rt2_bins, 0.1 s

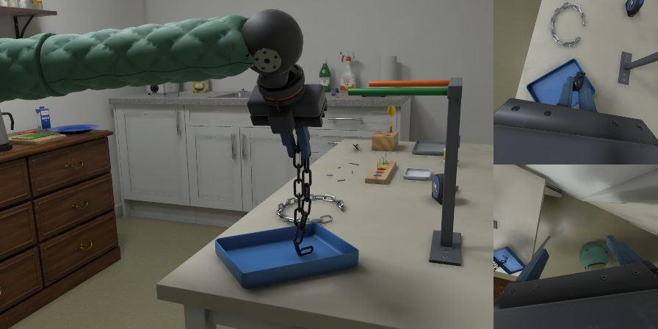R 859 140 1198, 0 0 -100, 0 -100 0, 110. L 685 695 1019, 33 47 -82, 82 -57 0, 12. Camera 446 -67 1173, 19 96 -22, 98 -20 -3

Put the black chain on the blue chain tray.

0 128 128 128 128 128 128 0 124 128 113 128 128 128 255
